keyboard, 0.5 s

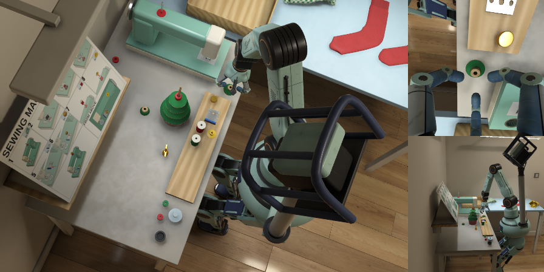R 333 1587 777, -1 100 0, -72 -1 69, 46, tips 0 -31 132, 27 15 132, -27 15 132. Base. Camera 1637, 13 93 33, 99 -14 0

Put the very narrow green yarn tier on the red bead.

> f8 x1 thumb 0 2 -1 index -3 -2 0 middle 3 -2 0
